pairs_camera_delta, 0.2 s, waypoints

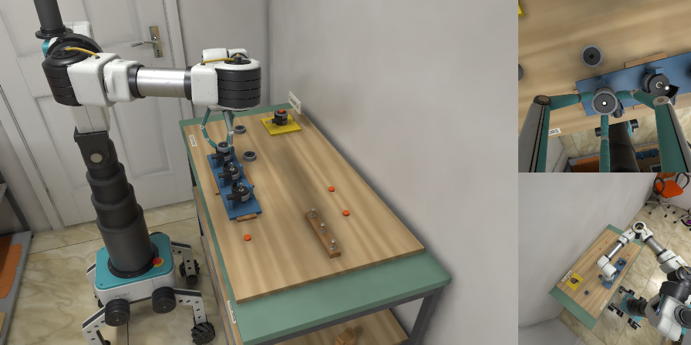R -123 -97 1304, 4 81 59, -46 53 -71, 45, tips 0 -29 199, 25 14 199, -25 14 199. Base. Camera 782, -3 -81 -59

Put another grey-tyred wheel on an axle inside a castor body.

position x=+0 y=+0 z=+0 grip=+2 thumb thumb_x=+0 thumb_y=-2 thumb_z=+0 index index_x=+0 index_y=+0 index_z=+0 middle middle_x=-1 middle_y=+0 middle_z=+0
